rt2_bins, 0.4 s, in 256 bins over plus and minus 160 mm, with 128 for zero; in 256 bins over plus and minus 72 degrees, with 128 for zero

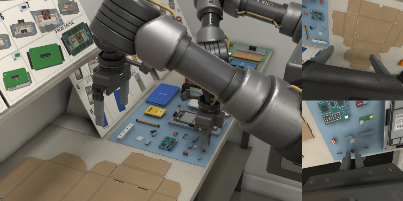R 355 -91 28, 0 0 -100, 3 -100 0, 14. L 537 147 215, 0 0 -100, 0 100 0, 110. Base. Camera 17 1048 823, 36 -79 -49, -90 -43 4

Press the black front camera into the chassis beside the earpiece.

0 128 128 125 128 128 131 223 128 128 128 128 128 128 0 128 128 128
